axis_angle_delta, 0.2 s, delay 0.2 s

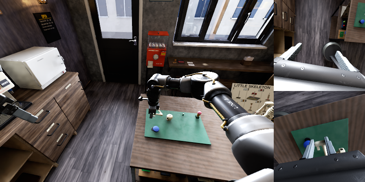R 593 -256 98, 1 0 -100, 92 -38 1, 33. L 457 298 442, 23 -13 -96, -50 -86 0, 110. Base. Camera 133 -23 731, 75 -20 -63, -26 -97 0

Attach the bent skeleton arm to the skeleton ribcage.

right position: -0.1 0.0 2.3; rotation: -0.35 0.93 -0.10 0.4; gripper: 0.0
left position: 0.0 0.0 0.0
base: 0.0 0.0 0.0
